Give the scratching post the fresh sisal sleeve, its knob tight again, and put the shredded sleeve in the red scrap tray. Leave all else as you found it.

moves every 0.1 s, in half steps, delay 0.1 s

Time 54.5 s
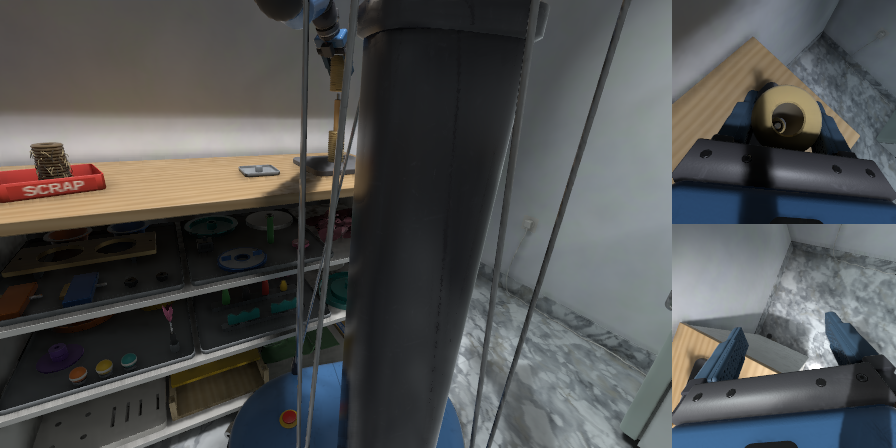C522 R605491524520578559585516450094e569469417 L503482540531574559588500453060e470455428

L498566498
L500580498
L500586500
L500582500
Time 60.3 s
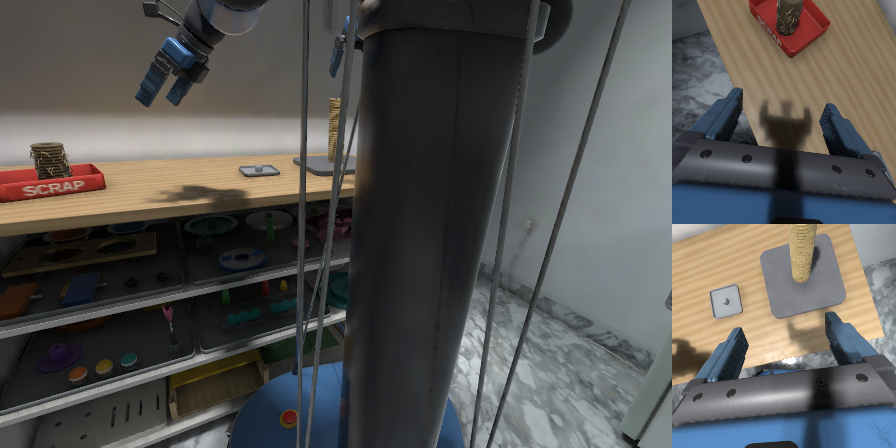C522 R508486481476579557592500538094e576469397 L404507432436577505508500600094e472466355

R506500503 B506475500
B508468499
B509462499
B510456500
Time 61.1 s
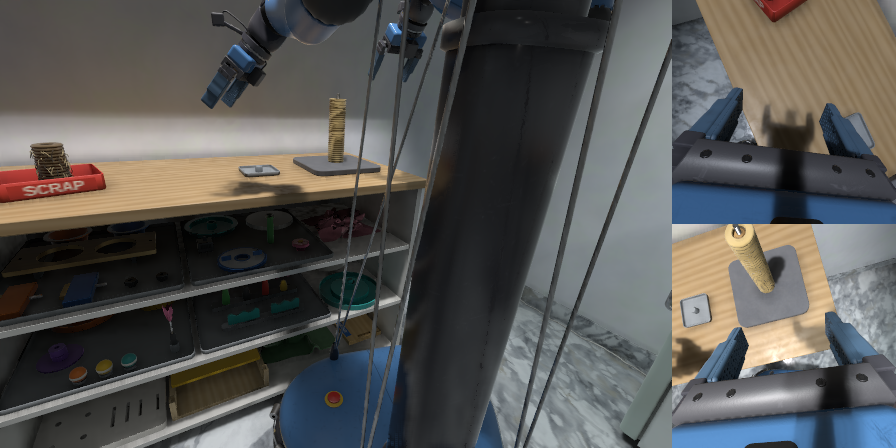C522 R534486495477579557592500538094e605469413 L430507446436577505508500600094e501466370

B515435499
B516434500
B516433500
B516432499
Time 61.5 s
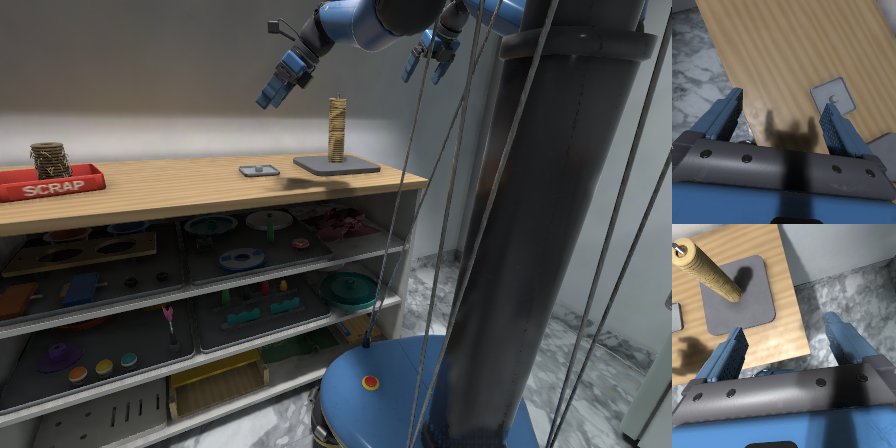C522 R563486511477579557592500538094e631469426 L459506461436577505509500600094e526466384

B516433499
B515435499
B514437499
B514439499
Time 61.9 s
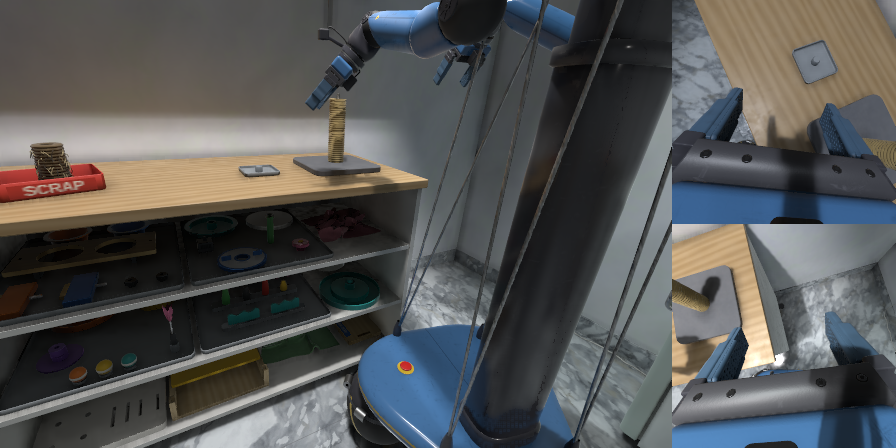C522 R591487525477579557593500538094e658469440 L487506476436577505509500600094e553466398

B514443500
B513448500
B511453499
B510459499
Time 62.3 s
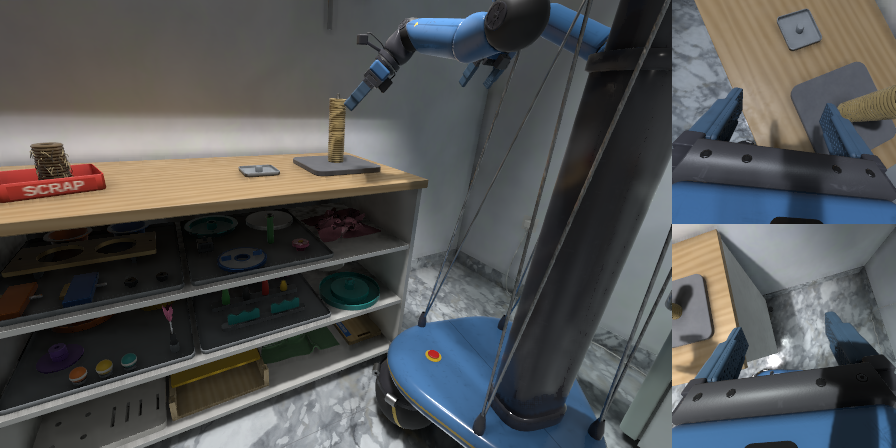C522 R614486537477579557593500538094e681469452 L510506488436577506509500600094e576466410

B508465500
B507471500
B505478500
B504485500
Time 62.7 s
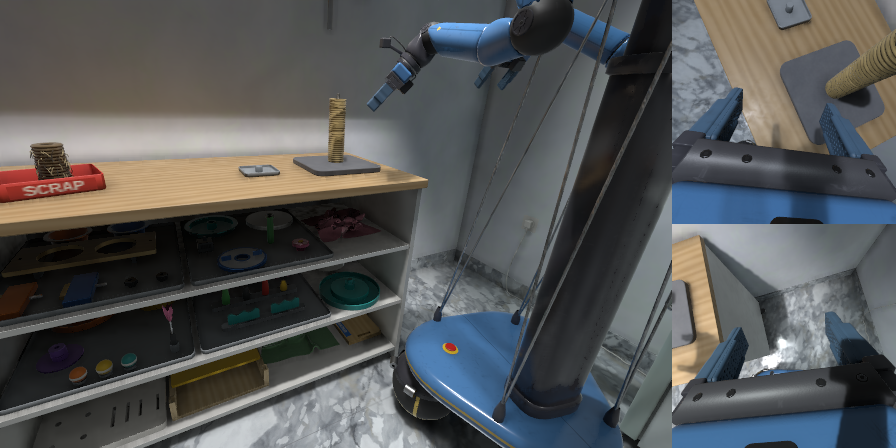C522 R629487545477579557593500538094e696469459 L525506496436577506509500600094e591466418

B502493500
hold
B500499500
hold
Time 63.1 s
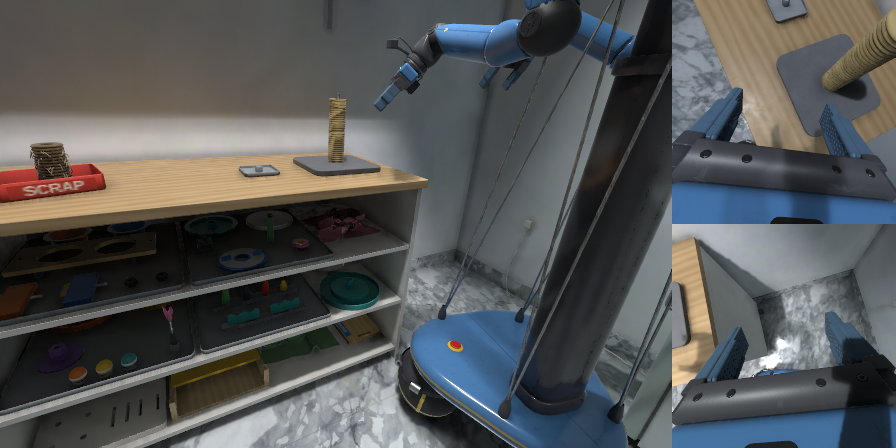C522 R633487547477579557593500538094e700469462 L529506498436576506509500600094e594466420

B500497500
B501496500
B501495500
B501495500
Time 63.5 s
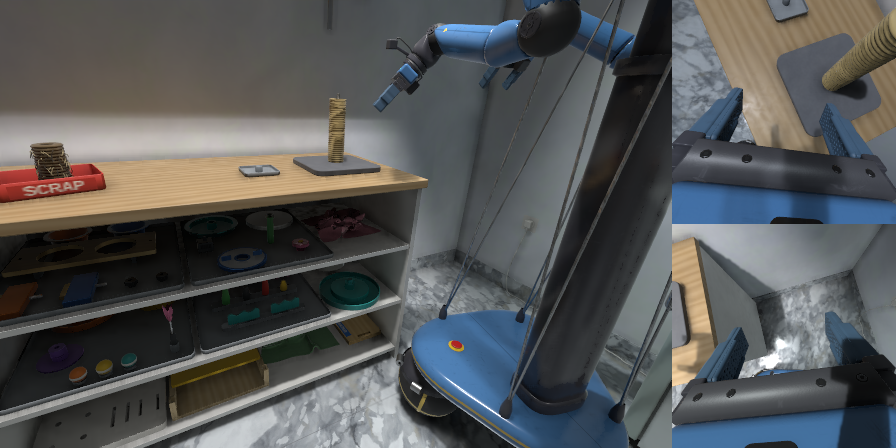C522 R633486547477579557593500538094e701469462 L529507498436577506509500600094e596466420

B501494500
B502493500
L498500500 B502493500
B502492500
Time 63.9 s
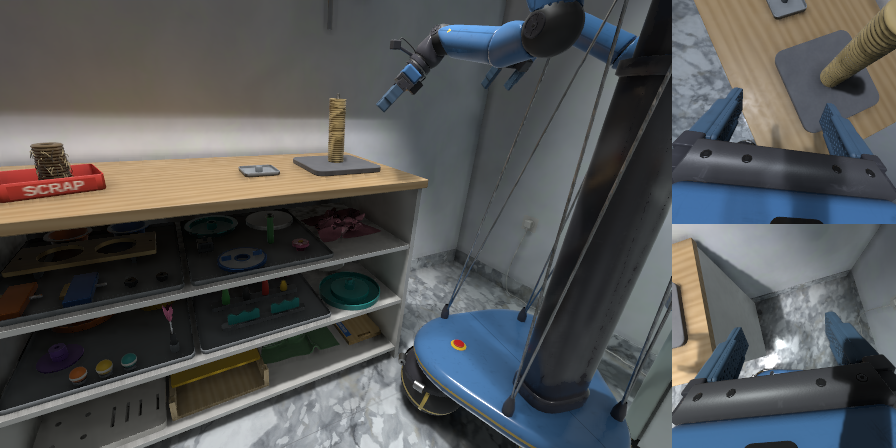C522 R635486548477579557593500538094e703469463 L531507499436577506509500600094e598466422

B502491499
B502491499
B502491500
B502490500
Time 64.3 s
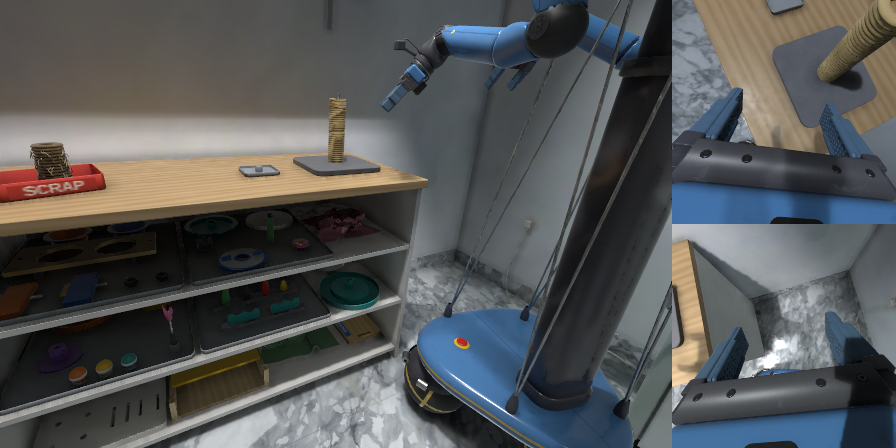C522 R639486550477579557593500537094e706469465 L535507502436577506509500600094e601466424

B503490500
B503490500
B502490500
B502489500
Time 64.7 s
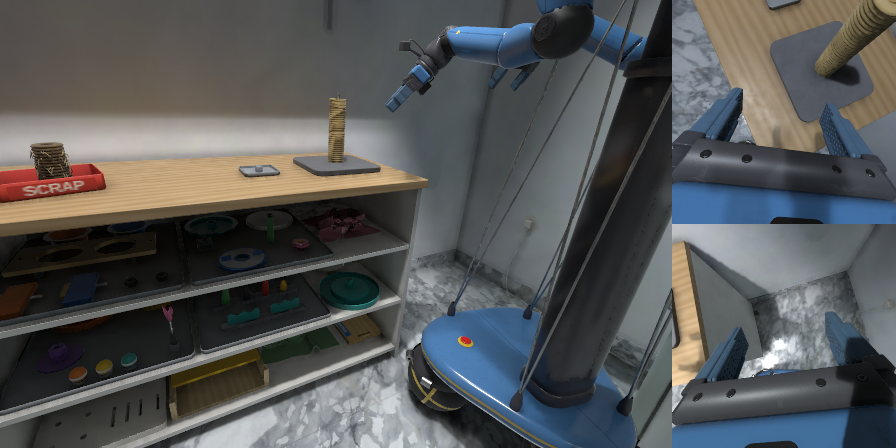C522 R643486552477579557593500537094e710469467 L539507504436577506509500600094e605466426

B503490500
B503490500
B502490500
B502490500
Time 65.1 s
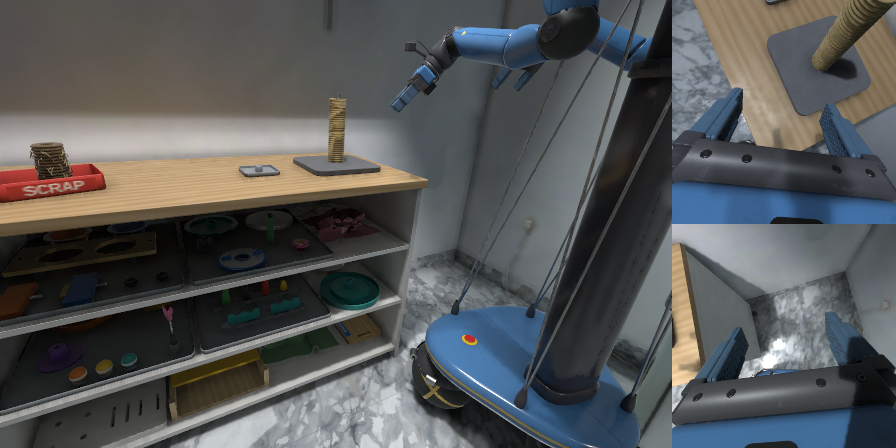C522 R647486554477579557593500537094e715469469 L543506506436577506509500600094e609466428

B502491500
B502491500
B502492500
B502492500
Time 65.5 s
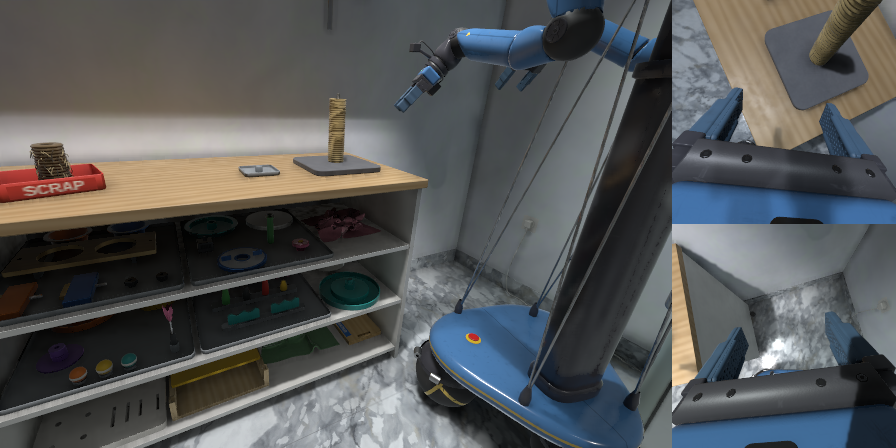C522 R651486556477579557593500537094e718469471 L547507508436577506509500600094e613466430

B502493500
B501494500
B501494500
B501495500
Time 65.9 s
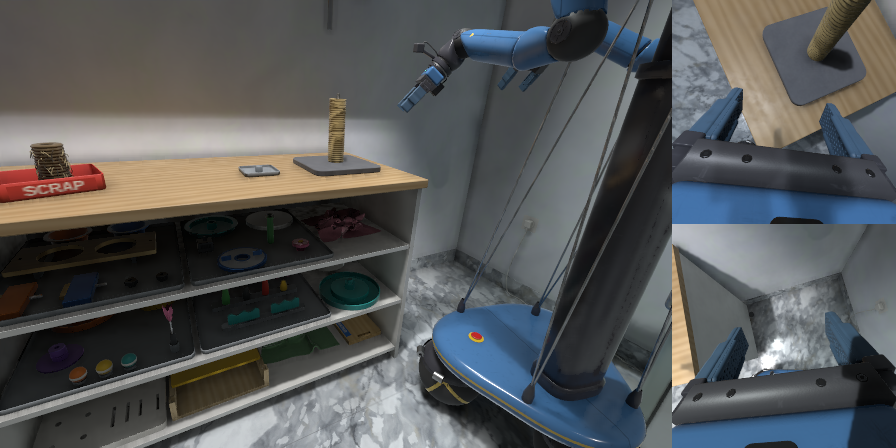C522 R654486558477579557593500537094e721469473 L550507509436577506509500600094e616466431

B501496500
B501497499
B501497500
hold
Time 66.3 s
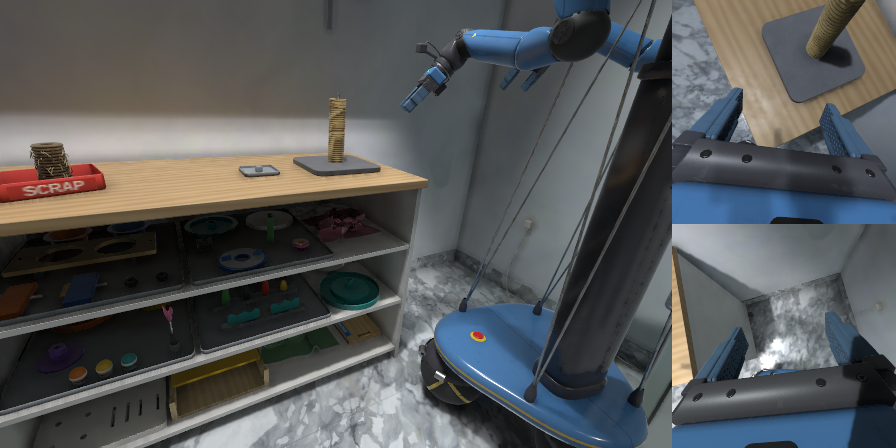C522 R656486559477579557593500537094e723469473 L552506510436577506509500600094e618466432

hold
hold
hold
hold
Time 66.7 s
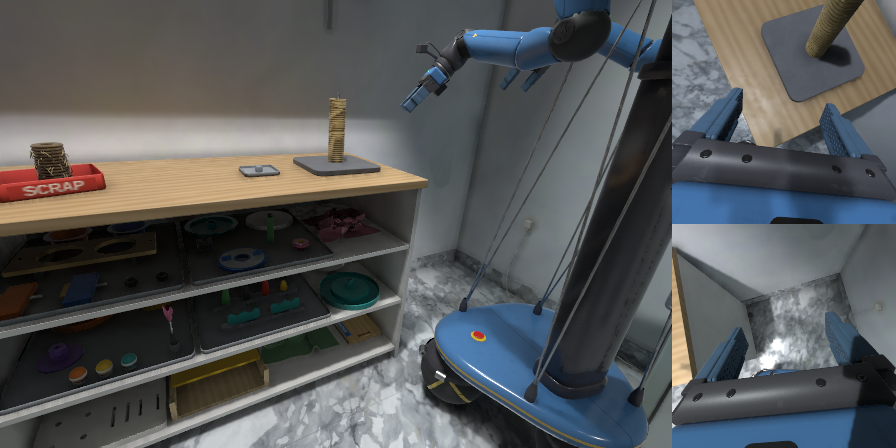C522 R656486559477579557593500537094e723469474 L552507510436577506509500600094e618466433

hold
hold
hold
hold
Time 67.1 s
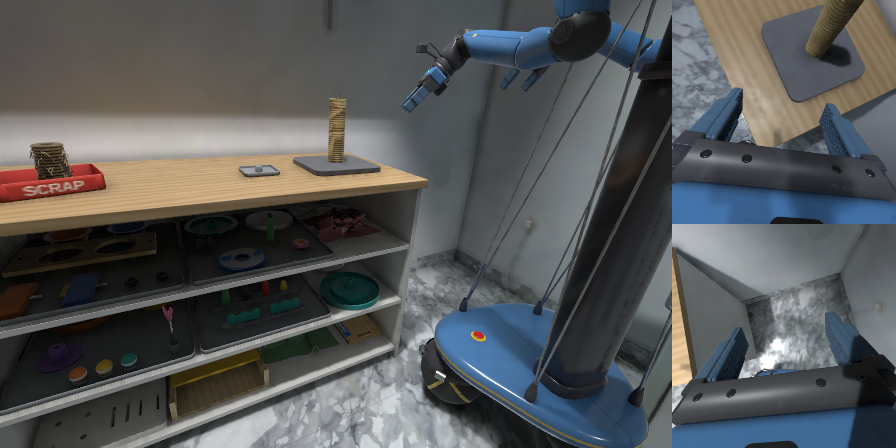C522 R656486559477579557593500537094e723469474 L552507510436577506509500600094e618466432

hold
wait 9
B503499498
B508497495
B513495492
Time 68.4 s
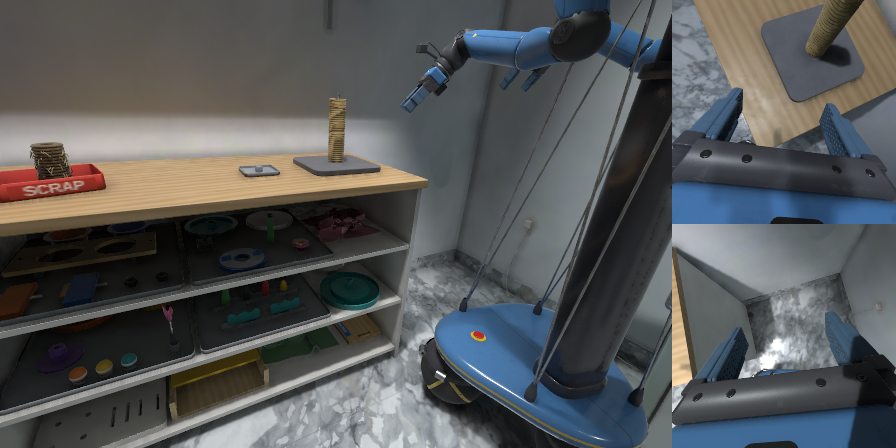C522 R656486559477579557593500537094e723469474 L552506511436577506510500600094e618466433

B518493489
B523491485
B527489482
B531488480
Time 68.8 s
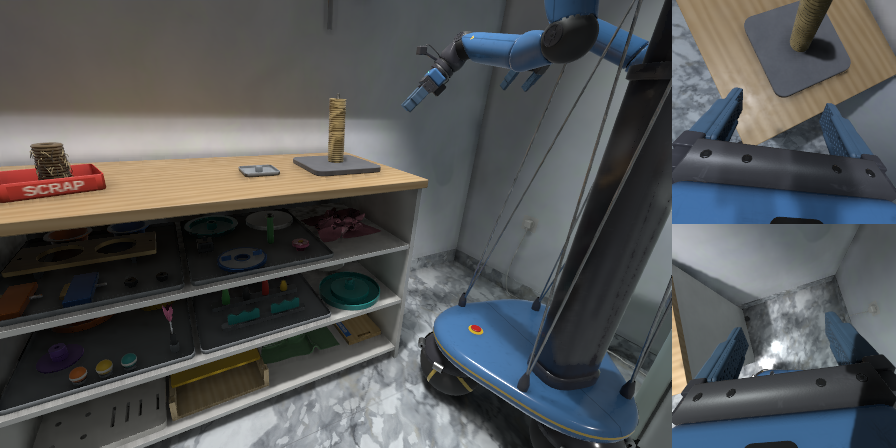C522 R661486567479579558594500534094e725469480 L555507523436577508513500599094e619466443

B535487478
B537485476
B539484475
B541484474
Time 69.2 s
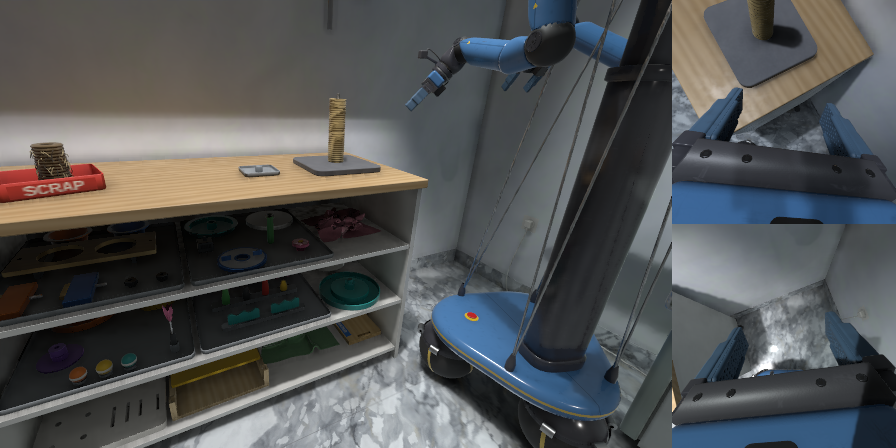C522 R671486583483579559596500528094e729469492 L562507546437577512520500598094e621466462

B541484473
B541483473
B541484473
B539485474
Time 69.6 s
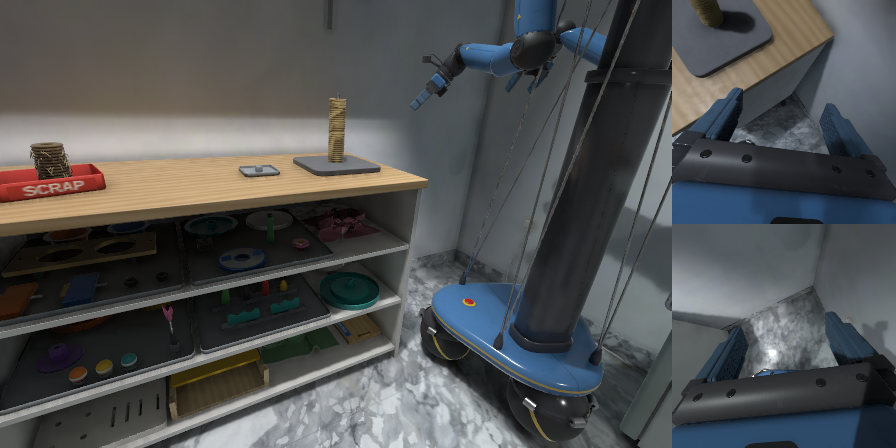C522 R685487602488579560598500520094e735469506 L573507574438577517527500596094e625466485

B537485476
B534486478
B531488480
B527490483
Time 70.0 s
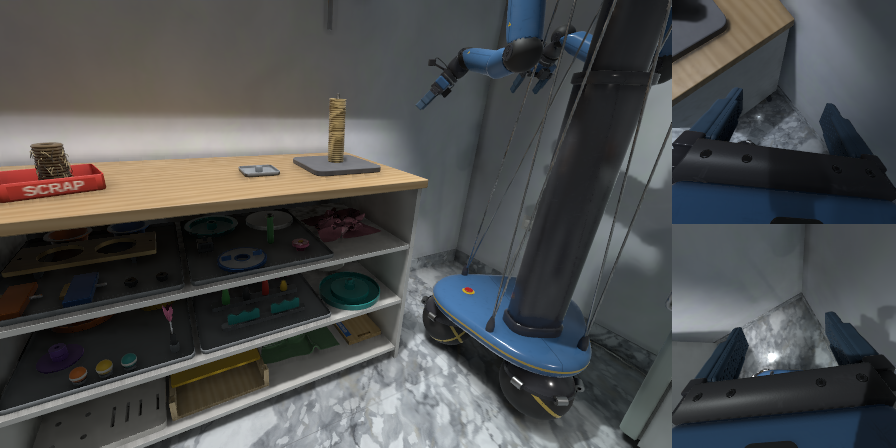C522 R699487618492579561599500512094e742469518 L586507598440577522535500594094e630466505

B523491485
B518493488
B513495492
B508498495
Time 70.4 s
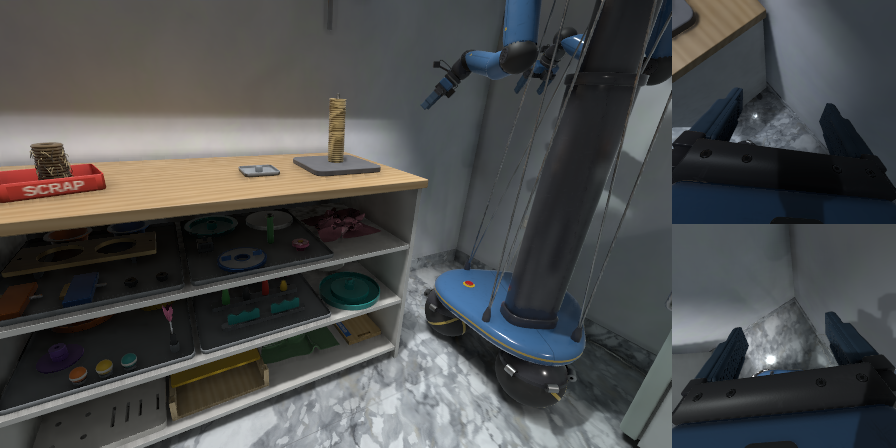C522 R708487627495579561600500508094e746469525 L594507613441577525539500592094e634466518

hold
hold
hold
hold
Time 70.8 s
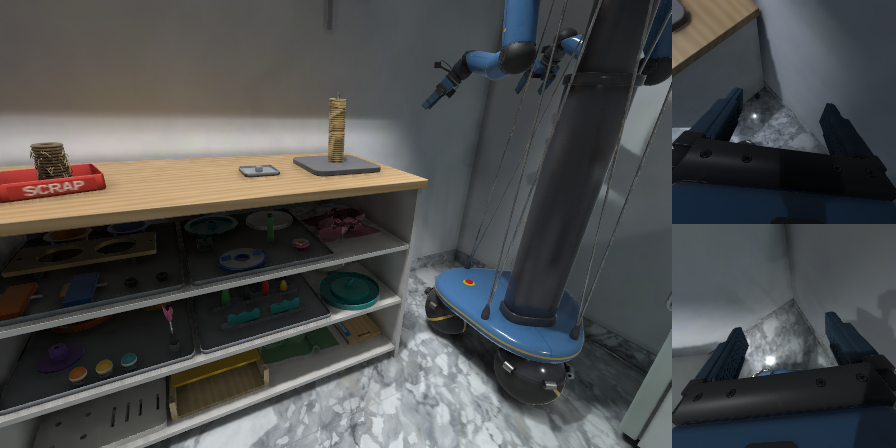C522 R710487629496579561600500507094e747469527 L596507615441577525540500592094e634466521

hold
hold
hold
R500504500 L500504500
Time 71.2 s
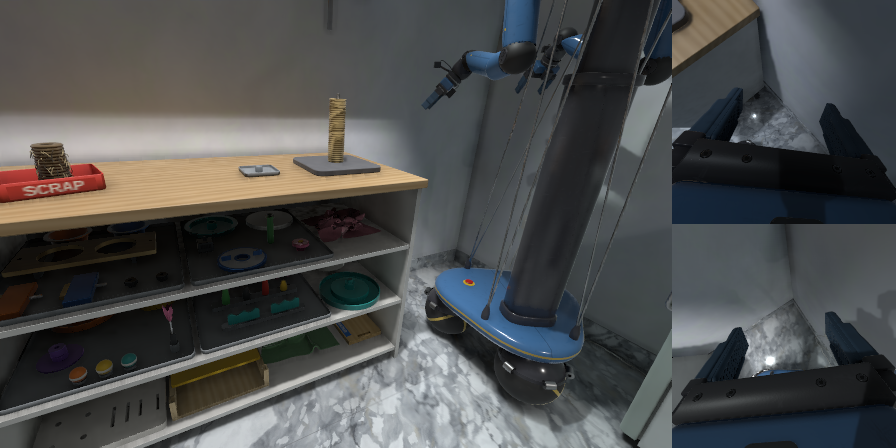C522 R710486629496579561600500507094e747469527 L595507615441577525540500592094e634466520

R498510498e500510500 L498510498e500510500
R498516498e500520500 L498516498e500520500
R500522500e500526502 L500522500e500526500
R502528502e500530502 L502528502e500530500
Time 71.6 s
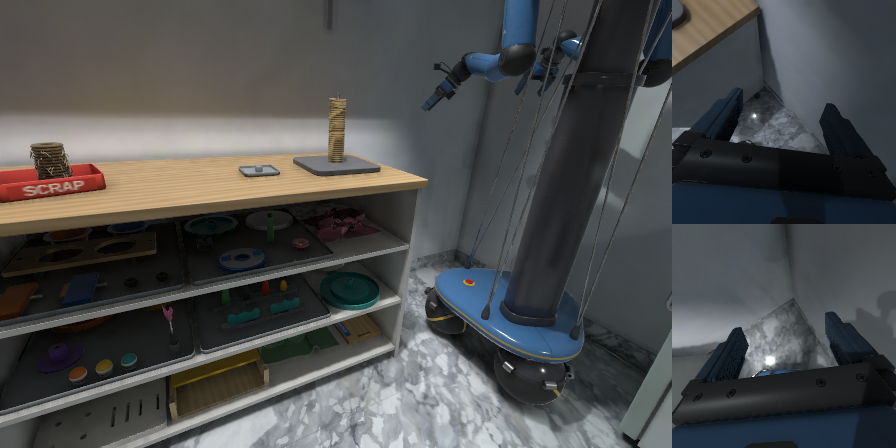C522 R709489629496579561600500507094e747471527 L595509615441577525540500592094e634468520

R502536502e500536500 L502536502e500536500
R500540500e500540500 L500542500e500540500
R498546498e500540498 L500546500e500542500
R500550498e503540496 L500550498e500540500
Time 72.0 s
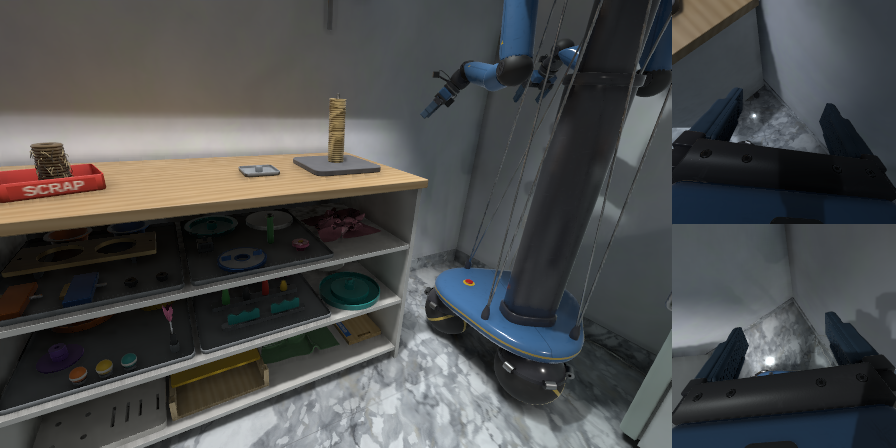C522 R710497629496579561600500507094e747479527 L595517615441577525540500592094e634476520

R500544500e500540498 L500544500e500540500
R500540500e500540500 L500540500e500540500
R500538500e500540500 L500538500e500540500
R500538500e500540500 L500540500e500540500
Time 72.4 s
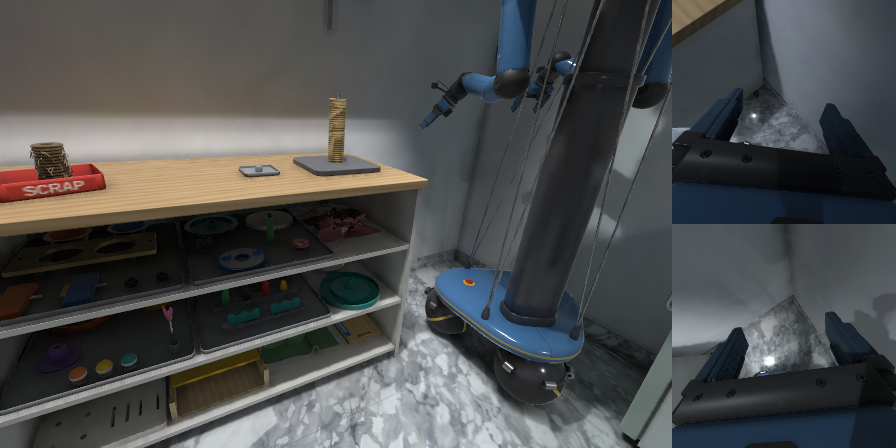C522 R710507629496579561600500507094e747488526 L595527615441577525540500592094e634485520

R500538500e500540500 L500540500e500540500
R500540500e500540500 L500540500e500540500
R500540500e500540500 L500538498e500540500
R500540500e500540500 L500540500e500540500
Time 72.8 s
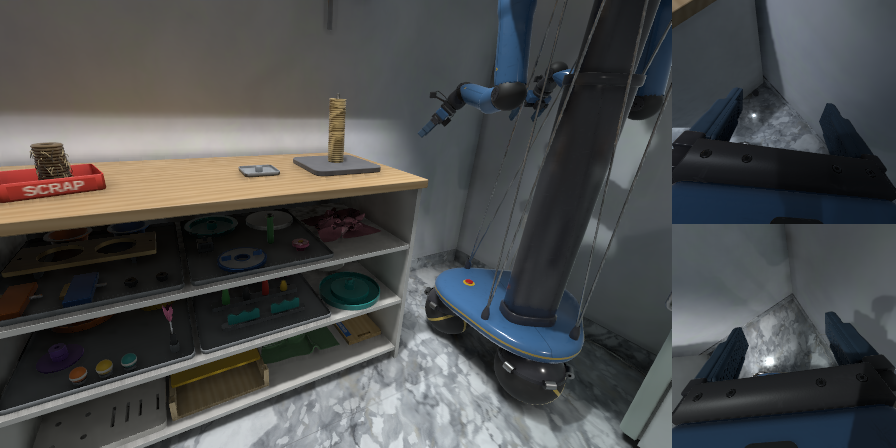C522 R710516629496579561600500507094e748496526 L595536615441577525540500592094e634494520

R500538500e500540502 L500540500e500540500
R500538500e500540502 L500538500e500540500
R500540500e500540500 L500540500e500540500
R500540500e500540500 L500540500e500540500
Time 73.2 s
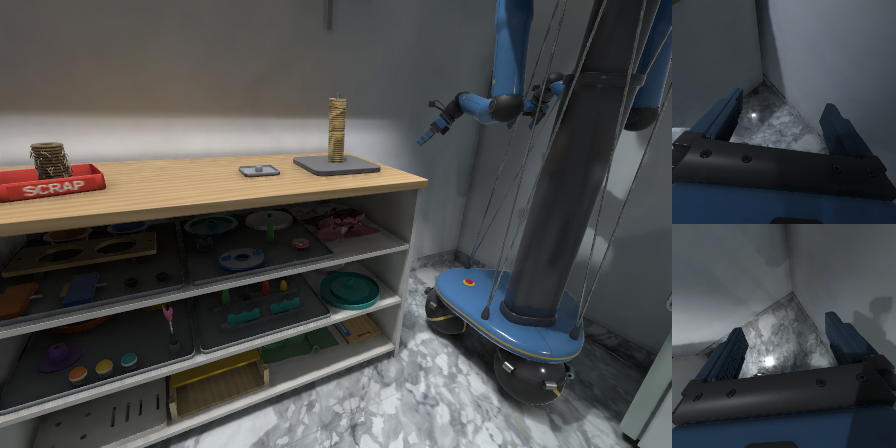C522 R710524629496579561600500507094e747505526 L595544615441577525540500592094e634503520

R500538500e500540500 L500538500e500540500
R500538500e500540502 L500538500e500540500
R500538500e500540500 L500538500e500540500
R500538500e500540500 L500538500e500540500
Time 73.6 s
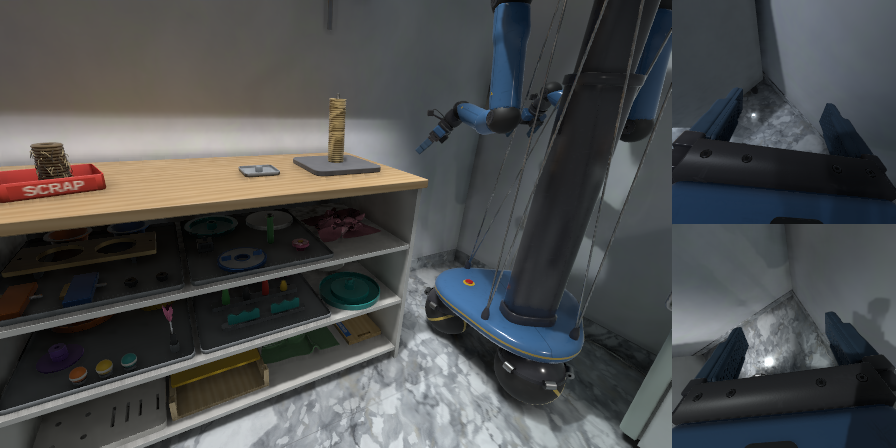C522 R710532629496579561600500507094e747514526 L595553615441577525540500592094e634511520

R500538500e500540500 L500538500e500540500
R500542500e500540500 L500542500e500540500
R500542500e500540500 L500540500e500540500
R500540500e500540500 L500538500e500540500
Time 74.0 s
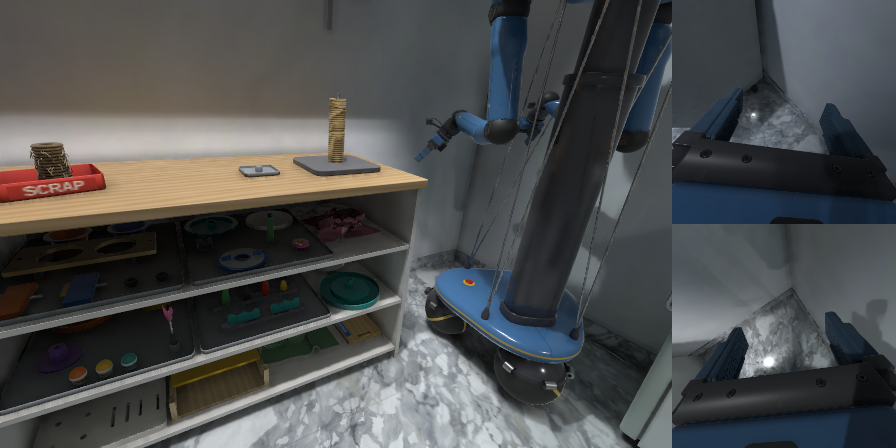C522 R710542629496579561600500507094e747523526 L595563615441577525540500592094e634520520

R500536500e500540500 L500538500e500540500
R500540500e500540500 L500540498e500540500
R500540500e500540500 L500540498e500540500
R500540500e500540500 L500540500e500540500
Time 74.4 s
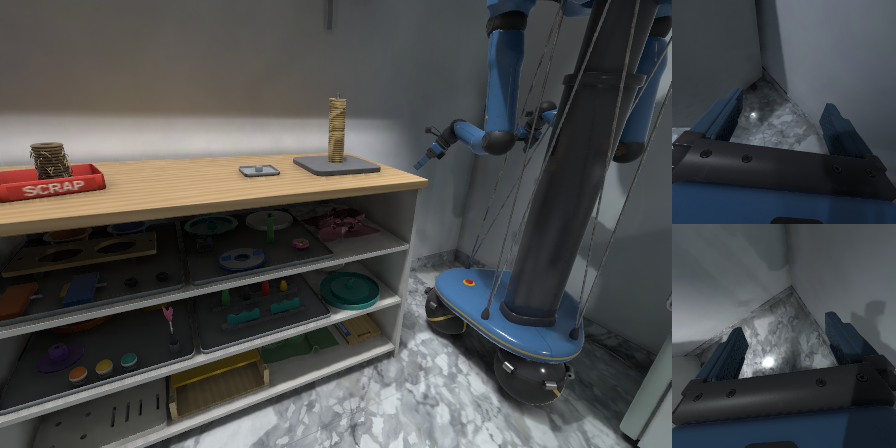C522 R710550629496579561600500507094e747532526 L595570615441577525540500592094e634529520

R500538500e500540500 L500538500e500540500
R500538500e500540500 L500538500e500540500
R500538500e500540500 L500540500e500540500
R500540500e500540500 L500540500e500540500
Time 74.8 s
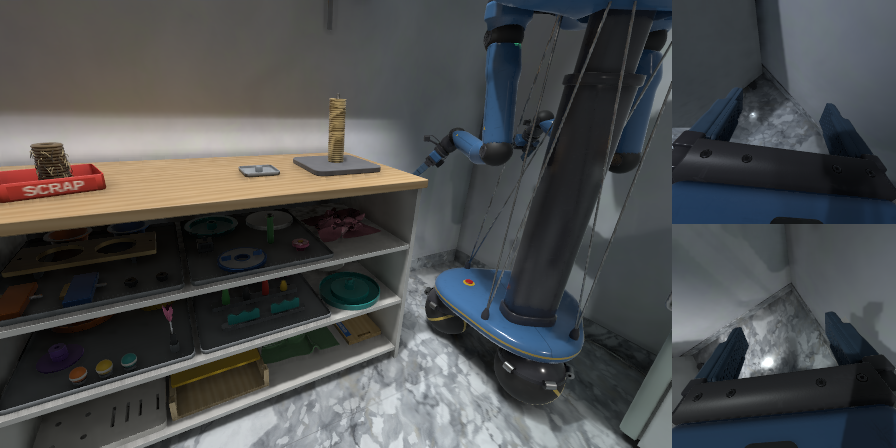C522 R710560629496579561600500507094e747541526 L595580615441577525540500592094e634538520

R500538500e500540500 L500538500e500540500
R500540500e500540500 L500538500e500540500
R500540500e500540500 L500540500e500540500
R500538498e500540500 L500540500e500540500
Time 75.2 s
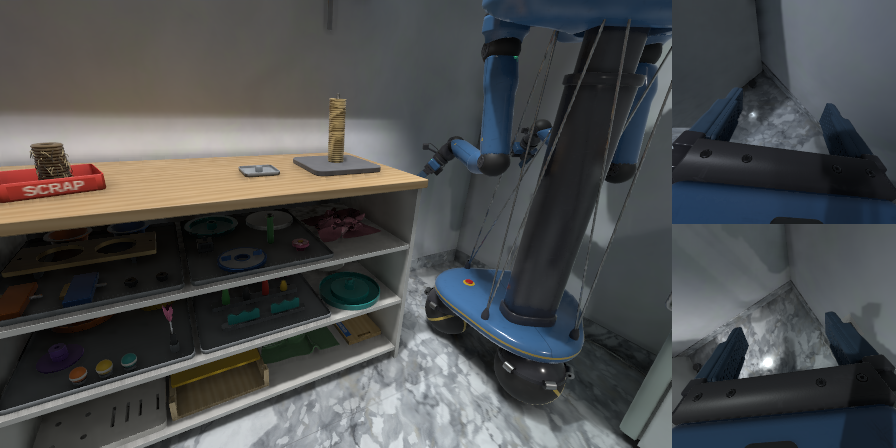C522 R710569629496579561600500507094e747550526 L595589615441577525540500592094e634547520

R500538498e500540500 L500538500e500540500
R500540500e500540500 L500538500e500540500
R500540500e500540500 L500540500e500540500
R500536500e500540502 L500538500e500540500
